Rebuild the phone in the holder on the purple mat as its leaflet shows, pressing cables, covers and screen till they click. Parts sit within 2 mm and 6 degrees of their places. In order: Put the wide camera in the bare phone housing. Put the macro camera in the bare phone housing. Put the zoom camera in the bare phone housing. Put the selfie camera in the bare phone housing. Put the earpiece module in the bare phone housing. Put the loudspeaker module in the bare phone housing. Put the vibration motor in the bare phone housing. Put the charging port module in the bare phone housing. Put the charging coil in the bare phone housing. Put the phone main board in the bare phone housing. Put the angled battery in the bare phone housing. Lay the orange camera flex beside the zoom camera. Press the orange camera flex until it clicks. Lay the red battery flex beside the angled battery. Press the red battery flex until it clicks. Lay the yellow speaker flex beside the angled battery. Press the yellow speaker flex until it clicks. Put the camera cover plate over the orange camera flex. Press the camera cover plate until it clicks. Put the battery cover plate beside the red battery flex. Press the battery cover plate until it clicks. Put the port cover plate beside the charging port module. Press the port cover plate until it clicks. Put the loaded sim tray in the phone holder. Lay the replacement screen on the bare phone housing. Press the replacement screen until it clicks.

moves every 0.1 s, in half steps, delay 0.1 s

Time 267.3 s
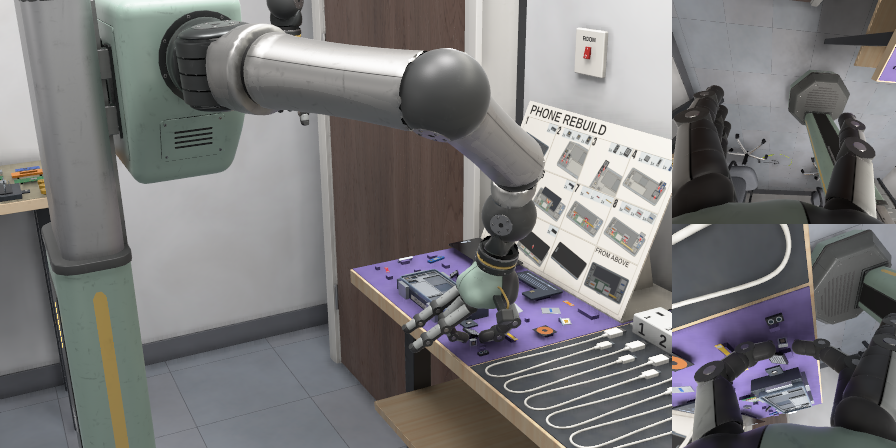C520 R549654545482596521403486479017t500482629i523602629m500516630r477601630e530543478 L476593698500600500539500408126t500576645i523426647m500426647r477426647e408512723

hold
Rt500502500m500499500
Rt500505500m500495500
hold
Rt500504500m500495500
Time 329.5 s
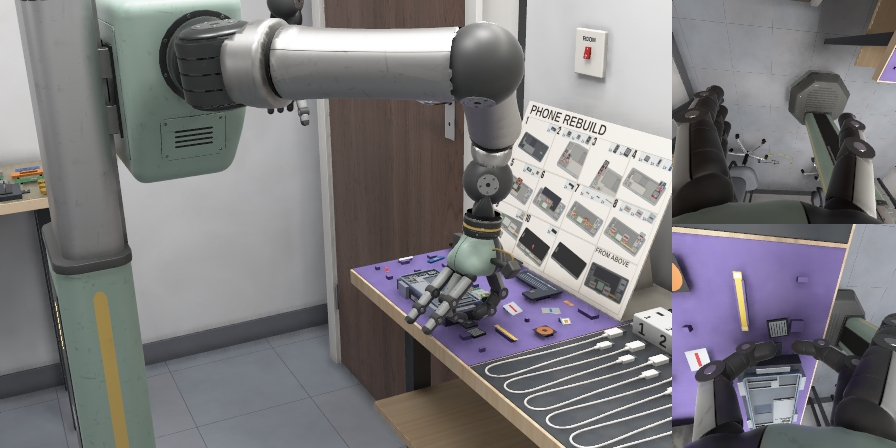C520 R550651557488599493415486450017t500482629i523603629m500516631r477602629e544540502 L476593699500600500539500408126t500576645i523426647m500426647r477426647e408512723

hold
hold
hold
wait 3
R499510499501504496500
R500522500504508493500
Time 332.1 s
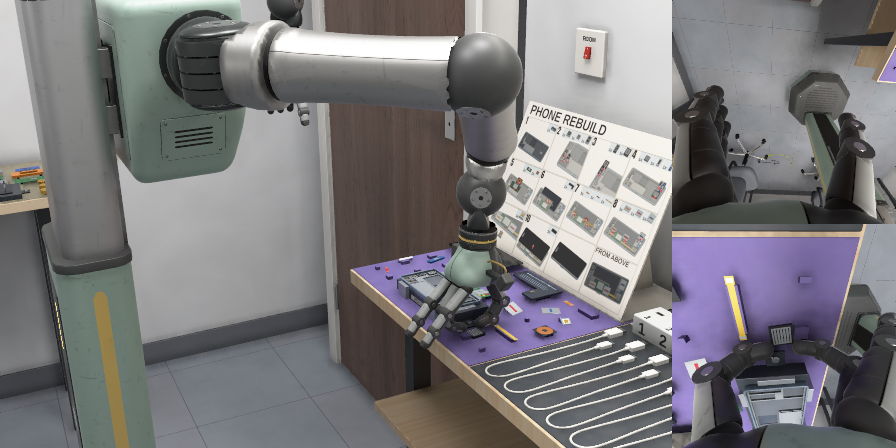C520 R550656557493600497411492455019t500480629i523599632m500516630r477598633e543542499 L476593699500600500539500408126t500576645i523426647m500426647r477426647e408512723

R497482500i500496503m500497499r500495503
R497482500r500496503
R499486499
Ri500498501
hold
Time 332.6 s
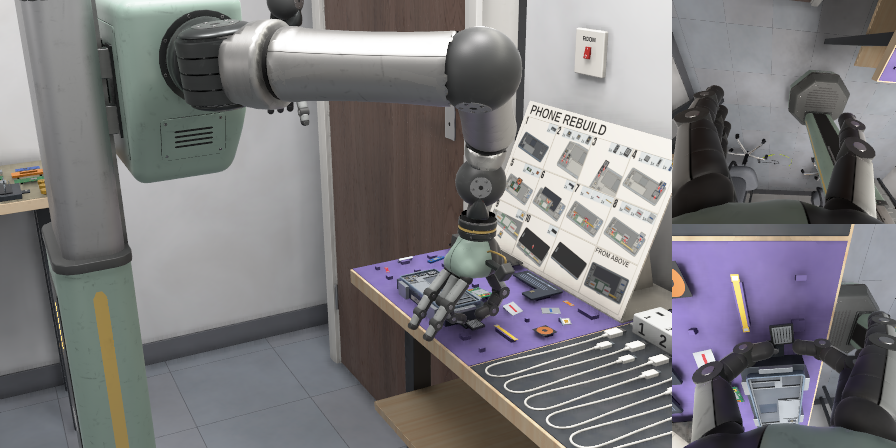C520 R550652557493600497411492455019t500480629i523593637m500517630r477592637e542540498 L476593699500600500539500408126t500576645i523426647m500426647r477426647e408512723

hold
hold
R500494492499468499500
R502492483497436497500
R502496480497424497500
R502502477497422497500e497506492
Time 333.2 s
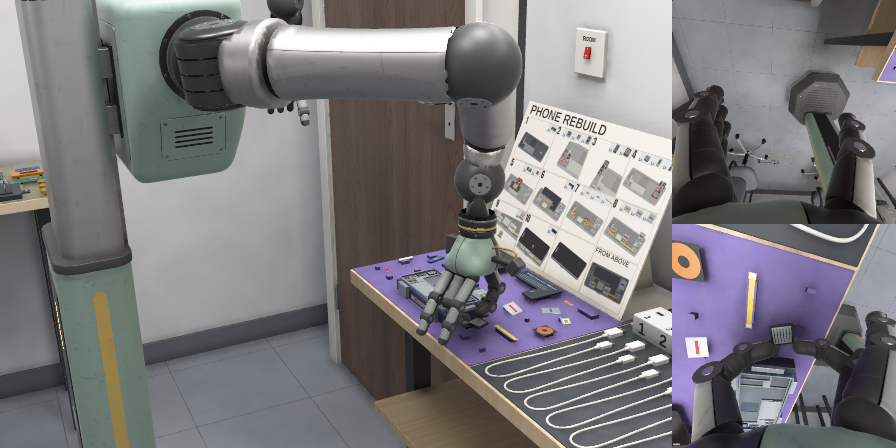C520 R551651555496600494429492430019t500480629i523591638m500517630r477591638e542539498 L476593699500600500539500408126t500576645i523426647m500426647r477426647e408512723

R504508479497424494500e495508487
R504514479497426494500e497504492
R501516484498444496500
R498518490500466497500
R498516496501484499500e494520495
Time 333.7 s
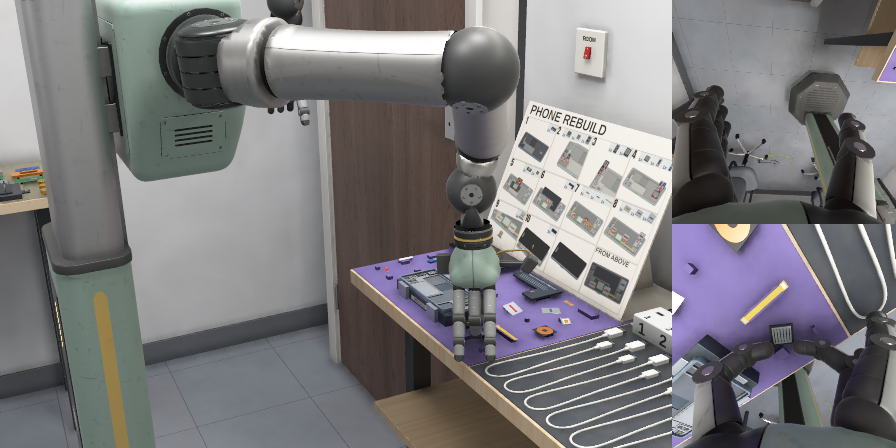C520 R552654550504600492483493402019t500480629i523592638m500517630r477591638e541540496 L476593699500600500539500408126t500576645i523426647m500426647r477426647e408511723

R500508497e496520493
Re497514497
hold
hold
hold
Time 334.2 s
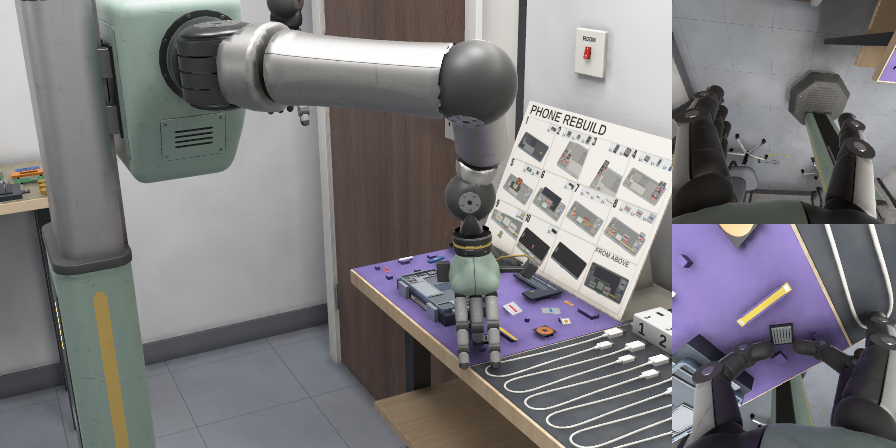C520 R552656549505600492487493401019t500480629i523592638m500517630r477591638e540544494 L476593698500600500539500408126t500576645i523426647m500426647r477426647e408512723

R499500499500500500500i500499500m500498499
Rt500501500i500499500m500499500
Rt500499500i500501500m500501500
Ri500501500
Rt500498500m500502500
Rt500497500i500504497m500504500r500505496
Rt500498500i500508494r500508494
Ri500508493r500509493
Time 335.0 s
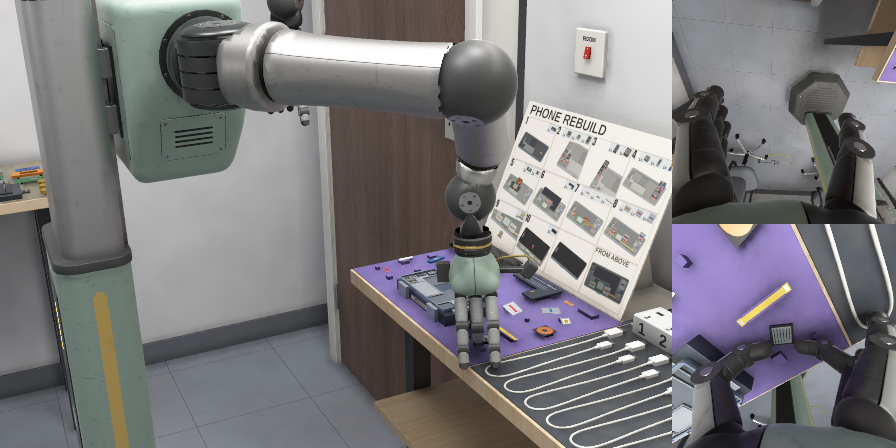C520 R552656549504600492487493401024t500478629i523594636m500519630r477594636e540544494 L476593699500600500539500408126t500576645i523426647m500426647r477426647e408511723

Ri500506495
Ri500504497r500504497
R499498501i500503498
R499492501r500501499
R499486499
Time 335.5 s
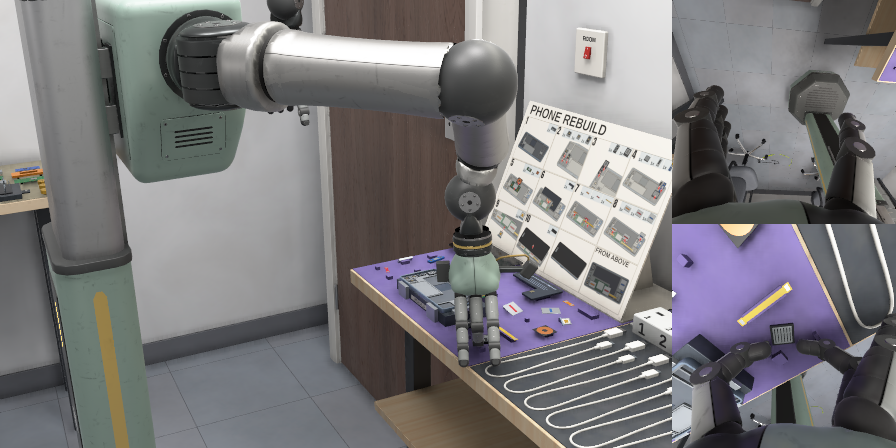C520 R552656549504600492487493401026t500477629i523603629m500521630r477602629e540544494 L476593699500600500539500408126t500576645i523426647m500426647r477426647e408511723

R499476499
R499472499r500503497
R499482499
R499494499
hold
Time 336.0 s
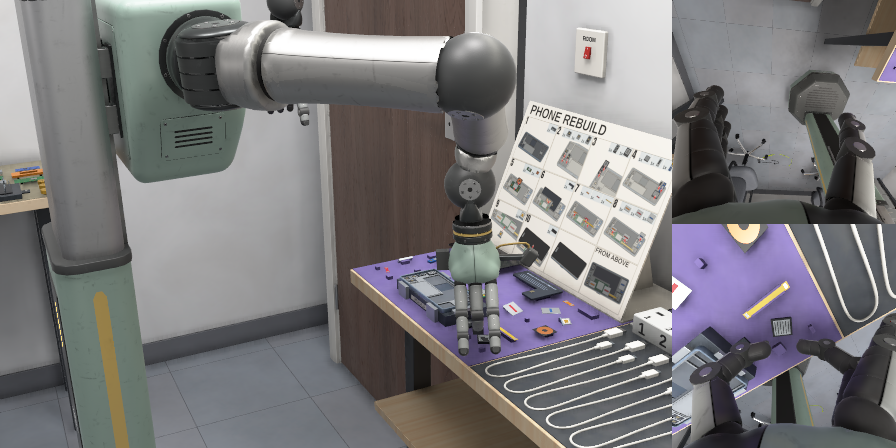C520 R552651549505600492487493401026t500477629i523603629m500521630r477600631e540541493 L476593699500600500539500408126t500576645i523426647m500426647r477426647e408511723

hold
R510500495500500508500t500499500m500502500
R518500495502498513500r500503497
R514498497m500501500
R504498498500500503500
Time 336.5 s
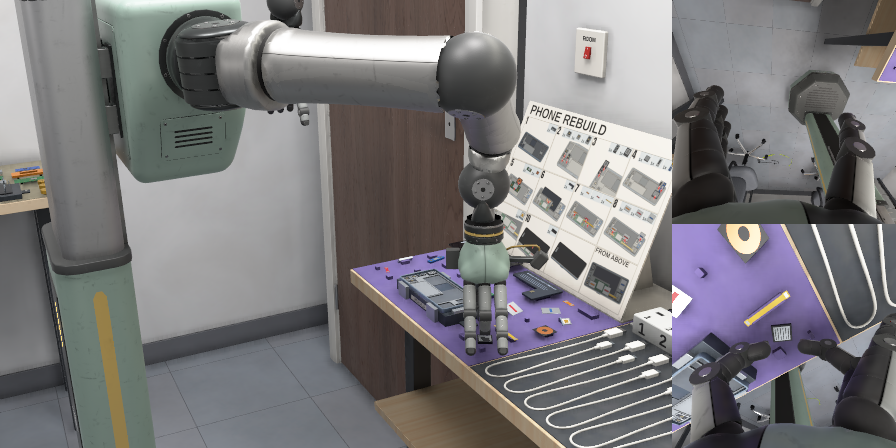C520 R555651549499600493488493401028t500477629i523603629m500522630r477601631e540541493 L476593699500600500539500408126t500576645i523426647m500426647r477426647e408511723

hold
hold
R499512499
R499522499
R499522499
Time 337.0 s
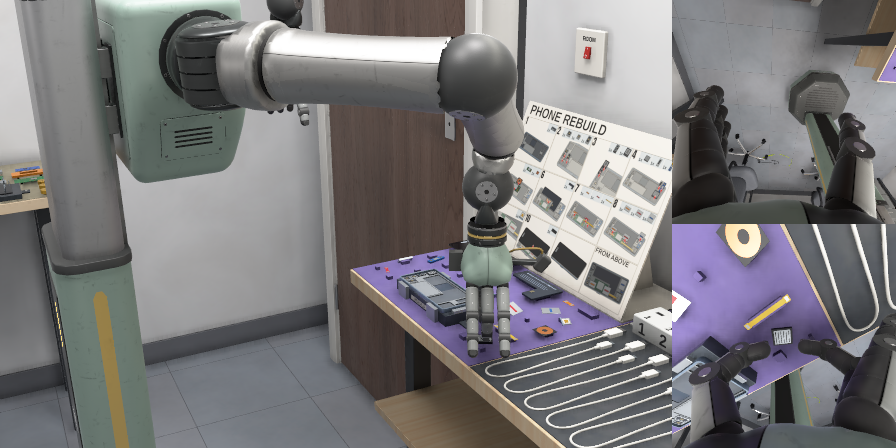C520 R555653549498600493488493401029t500476629i523603629m500522630r477600631e540542494 L476593699500600500539500408126t500576645i523426647m500426647r477426647e408511723

R499516499501500499500
hold
R499502499
hold
hold
hold
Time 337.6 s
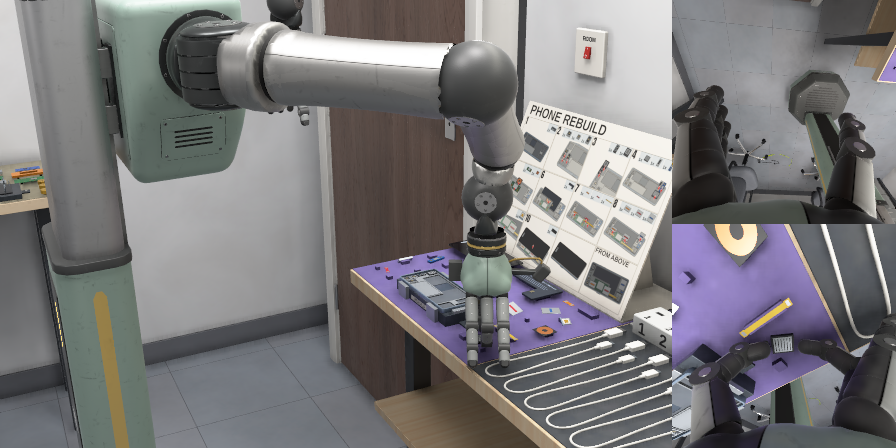C520 R555656549499600493488493401029t500476629i523603629m500522630r477600631e540544494 L476593699500600500539500408126t500576645i523426647m500426647r477426647e408512723

hold
R497498500
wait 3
Rt500504500m500497500r500502498
Rt500505500m500495500
Rt500505500m500495500
Rm500495500
Rt500503500
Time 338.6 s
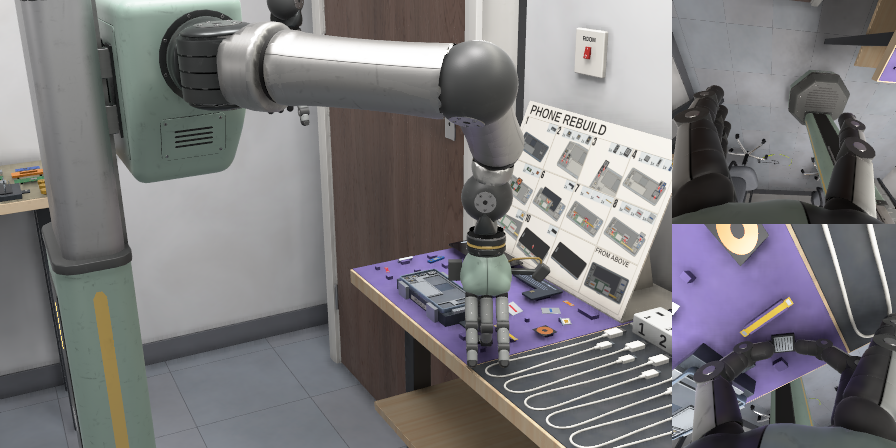C520 R555656549499600493488493401020t500481629i523603629m500518630r477600632e540544494 L476593699500600500539500408126t500576645i523426647m500426647r477426647e408512723

Rt500498499m500499499
Rt500499499i500498502m500497498r500501499
Ri500496503r500499501
R499496499t500502499i500495504m500496499r500498502
R499492499i500496503m500497499
R500488500i500494504r500498501
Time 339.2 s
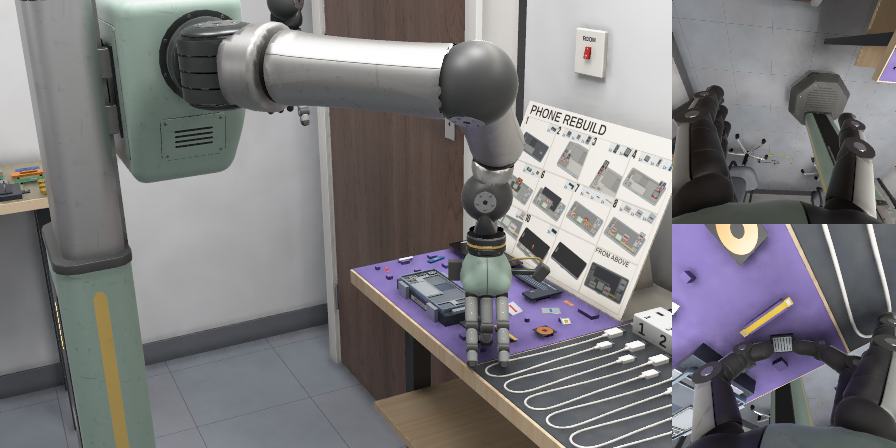C520 R555656549499600493488493401019t500480629i523598633m500516630r477598633e540544494 L476593699500600500539500408126t500576645i523426647m500426647r477426647e408512723

R499484499i500494504
R497482500i500495504r500499501
R497482500r500496503
R500486500
R500492500r500499501
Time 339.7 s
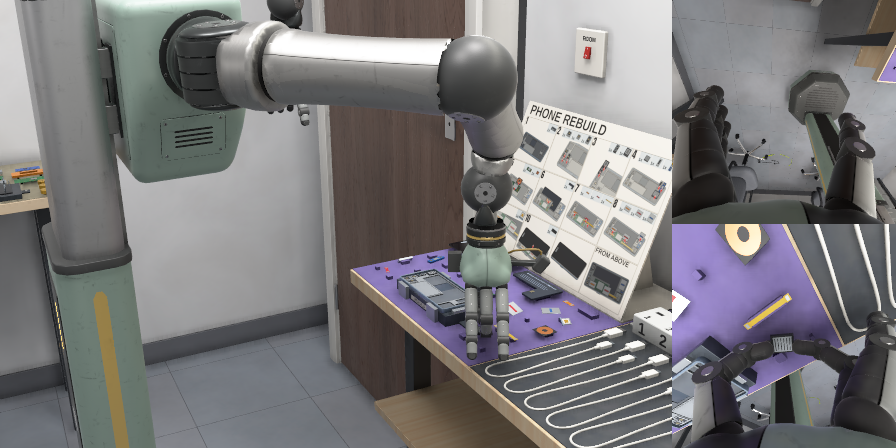C520 R555652549499600493488493401019t500480629i523592638m500516630r477595635e540542493 L476593699500600500539500408126t500576645i523426647m500426647r477426647e408512723

Rr500499500
hold
Ri500501499m500497499r500500499
R495492506500512500500r500499501e504492507
R485480519500530500500
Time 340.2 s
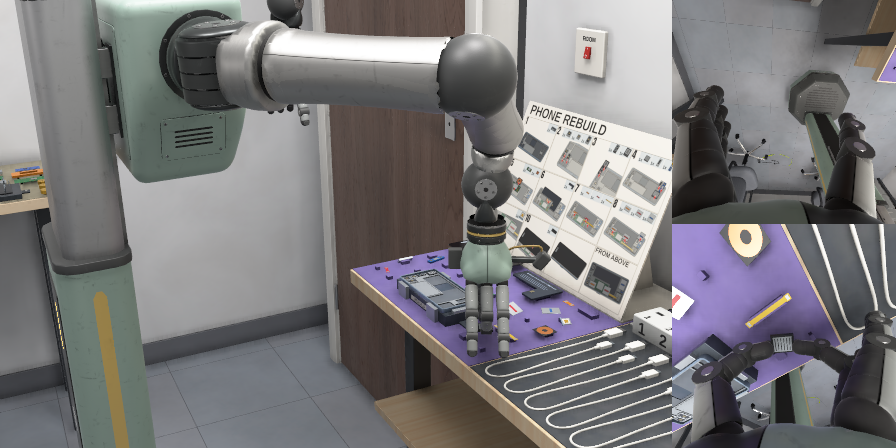C520 R555651549499600493488493401019t500480629i523591638m500516630r477592637e540542493 L476593699500600500539500408126t500576645i523426647m500426647r477426647e408511723

R477474533500548500500i500499500
R472480545500564500500
R469490548500572500500
R466496548500574500500
R469498545500570500500e514508532
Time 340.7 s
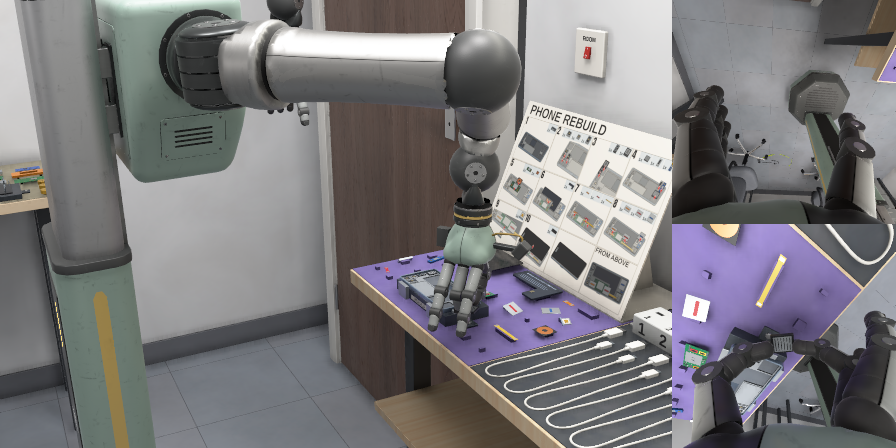C520 R549647559496600495443493418019t500480629i523590638m500516630r477591638e542542498 L476593699500600500539500408126t500576645i523426647m500426647r477426647e408511723

R473500540500562500500e511504529
R478504532500550500500
R484508520500536500500
R490508510500520500500
R496502504501508501500
